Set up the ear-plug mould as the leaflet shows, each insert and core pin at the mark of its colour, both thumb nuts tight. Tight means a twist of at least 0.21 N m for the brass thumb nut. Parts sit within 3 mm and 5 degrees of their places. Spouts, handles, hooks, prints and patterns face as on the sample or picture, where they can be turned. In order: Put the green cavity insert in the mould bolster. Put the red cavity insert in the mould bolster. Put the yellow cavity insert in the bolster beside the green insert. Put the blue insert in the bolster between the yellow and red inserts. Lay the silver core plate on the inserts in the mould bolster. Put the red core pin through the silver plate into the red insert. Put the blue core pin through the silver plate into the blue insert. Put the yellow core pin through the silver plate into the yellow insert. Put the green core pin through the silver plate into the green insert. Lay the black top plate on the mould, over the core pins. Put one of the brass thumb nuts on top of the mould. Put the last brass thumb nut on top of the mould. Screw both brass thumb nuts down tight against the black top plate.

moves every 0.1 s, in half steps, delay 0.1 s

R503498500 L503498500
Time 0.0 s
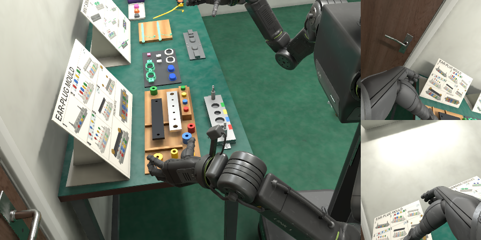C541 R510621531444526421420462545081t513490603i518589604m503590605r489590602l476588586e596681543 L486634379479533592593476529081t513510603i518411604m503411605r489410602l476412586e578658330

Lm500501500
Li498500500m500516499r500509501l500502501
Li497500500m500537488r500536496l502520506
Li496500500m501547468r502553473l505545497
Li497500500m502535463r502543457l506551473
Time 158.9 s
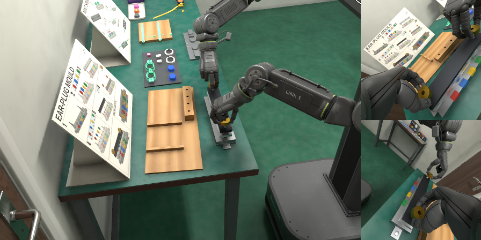C541 R517680501500600500503500400024t512520604i520557605m505557605r491536547l482535543e568623572 L522680451500600500599500488024t513481605i521444606m505445605r491464547l482465543e605637400

Lt502477493i497516494m501507498
R501500501
hold
hold
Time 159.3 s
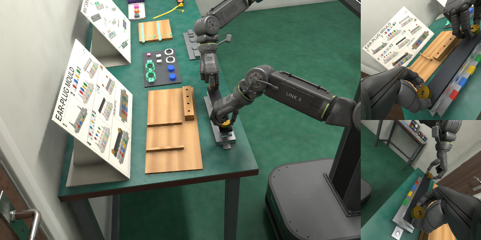C541 R517681501500600500503500400024t512520604i520557605m504557605r491536547l482535543e568623572 L522681450500600500599500488024t513481605i520445606m506445605r491464547l482465543e605637400

R501500501501524501500 L501500501501526501500
R501500501501552501500 L501500501500554500500
R501500501501588501500 L501500501500590500500
R501500501499614501500 L503500500500614500500
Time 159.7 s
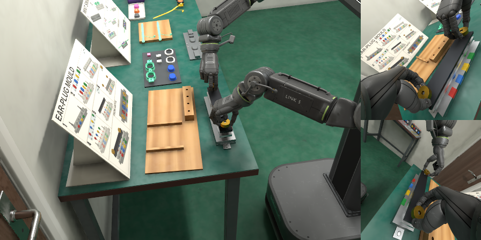C541 R517681501500600502478501402024t512521604i520557605m504557605r491536547l482535543e572624575 L522681451500600500593500463024t513481605i520445606m506444605r491464547l482465543e602633395

R500500500499628501500 L503500500500628500500
R500500500497632503500 L501500499501630501500
R499498501497616503500 L501500499503614500500
R500498503497592503500 L501498499504588501500
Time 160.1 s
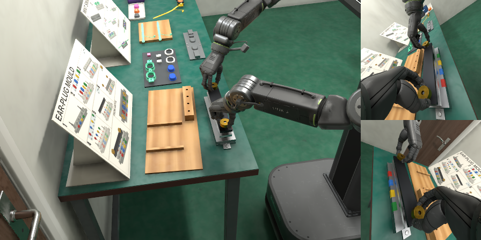C541 R517681500500600501419501441024t511521604i520557605m504557605r491536547l482535543e582633573 L522681451500600499545499411024t513481604i520444606m506444605r491464547l482465543e592622390

R500500503500556503500 L501498499503554500500
R501500501500528503500 L501500499501528501500
hold
hold
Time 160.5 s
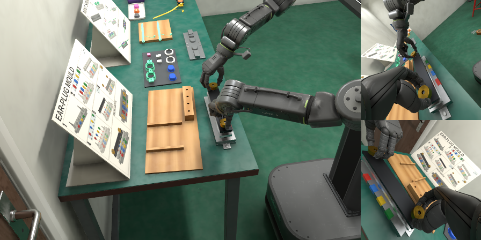C541 R517681500499600500407499463024t512520604i520557605m505557605r491536547l482535543e586637569 L522681451499600501522501403024t514481604i520444606m506444605r491464547l482465543e588621392

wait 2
Rt500511498i499494499m501494498 Lt500488498i498509498m500504499
Rt501500500i500500501m500499500 Lt500501500i500501500m500501500
Rt500499500i500501500m500501500 Li500499500m500499500
R501500501t500499500i500501500m499502500 Lt500501500i500499500m500498500
Rt499499500i500502500m500502500 Lt500502500i500498500m500498500
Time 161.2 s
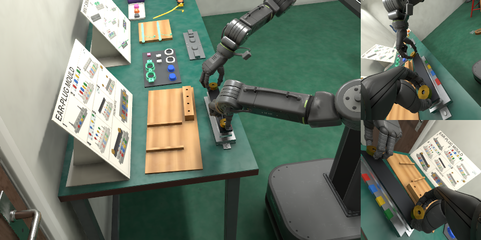C541 R517681501499600500407499463029t512518604i520559606m504559605r491536547l482535543e586637569 L522681451499600500522501402029t514483605i521441606m506442606r491464547l482465543e588621392

Rt499498500i500502500m500503500 Lt500503500i500498500m500497500
Rt500494500i500506500m500506500r500498502l500500502 Lt499506499i499492499m500492499r500500502l500500502
Rm500505500r500499502l500499503 Lt499504500i499493499r500501503l500501503
Rt501497500r500498505l500498505 Li499496500m500496500r500502506l500502505
Rm501501500r500500504 Lt499500500r500501503
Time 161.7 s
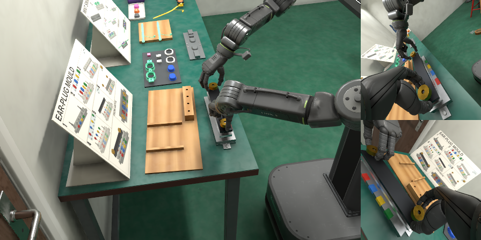C541 R517681501499600500407499463039t512513604i520565606m505565606r491535549l481534545e586637569 L522681451499600500522501402041t513488604i520434605m506435605r491465549l481466545e588621392

Rr500500502l500500503 Li500501500l500500503
Rr500500502l501500501 Lr500500502l501500501
R497498497l501500501 L502498507m499500500l501500501
R489496495r500500502l501500501 L499500518l501500501
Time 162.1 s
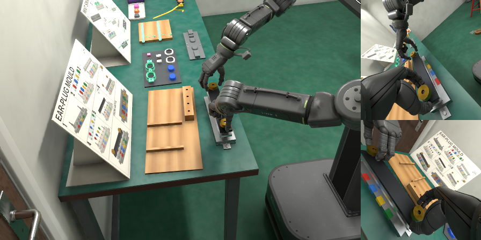C541 R517681501499600500407499463040t513513604i520566606m505565606r491534553l482533549e586637569 L522681451499600500522501402040t513487604i520435605m506434606r491466553l482467549e588621392

R486496486500496500500r500500502l500500501 L492500523499496499500r500500502l500500501
R490498476500490500500l500500501 L481500517499492499500
R491498469500486500500 L473498516500488500500
R487500468500482500500t501504500 L472498520501486501500t499495500
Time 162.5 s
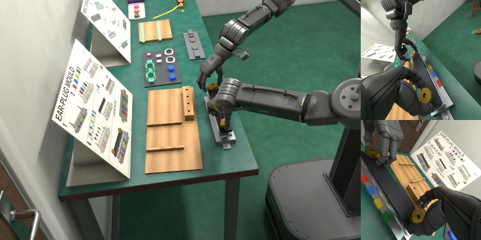C541 R515681498499600500409500460044t511508604i520566606m506565606r491534555l482533550e583637566 L520681453500600500525500403046t514493604i520435605m505434606r491466555l482467550e586622395

R478498474500482500500t502507500 L478498526501486501500t499492500
R473500482500480500500t501510500 L488498533500486500500t500489500
R470498496500480500500t499512500 L501500534500484500500t502488500
R473500513500480500500t496512499 L513500532500484500500t505488500
